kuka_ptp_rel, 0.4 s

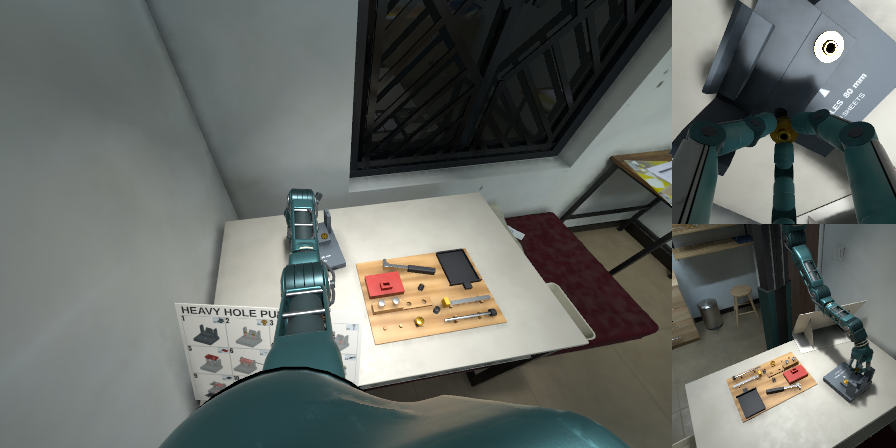R joints 19 46 45 10 -53 164, 651 -180 104, -1 0 -100, -99 11 1, 18, tips 0 -17 152, 15 8 152, -16 9 152. Torso joints 744. Base. Head -26 50. Camera 99 -34 835, 57 -29 -77, -44 -90 0

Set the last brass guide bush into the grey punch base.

PTP_REL {A1 -0.30, A2 -0.26, A3 -0.15, A4 -0.19, A5 1.06, A6 0.60}
GRIP(3.0)
SET_thumb({thumb_x 0.0, thumb_y -4.6, thumb_z 2.7})
SET_index({index_x 4.8, index_y 2.9, index_z 3.8})
SET_middle({middle_x -4.9, middle_y 3.0, middle_z 3.7})
